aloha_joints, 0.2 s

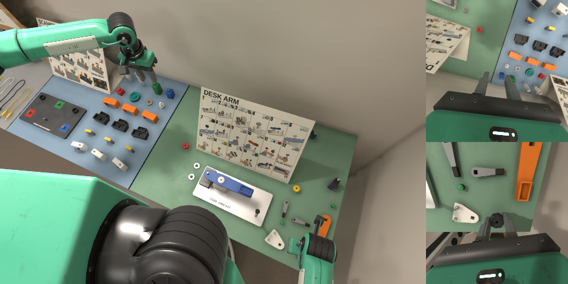R joints -54 25 26 111 -141 68 -6, 118 -525 42, 0 0 -100, -14 -99 0, 30. L joints 84 21 -97 85 -95 81 -126, 622 47 322, 0 0 -100, 19 98 0, 37. Torso joints 872. Base. Camera 89 -326 968, 41 15 -90, 11 -99 -11
[1.473, 0.358, -1.692, 1.488, -1.651, 1.410, -2.191, 0.33, -0.937, 0.444, 0.462, 1.934, -2.457, 1.180, -0.107, 0.27, 0.872, 0.000, 0.000, 0.000]

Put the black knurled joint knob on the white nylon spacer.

[1.473, 0.357, -1.692, 1.486, -1.651, 1.410, -2.192, 0.33, -0.926, 0.532, 0.395, 2.030, -2.470, 1.237, -0.168, 0.18, 0.872, 0.000, 0.000, 0.000]
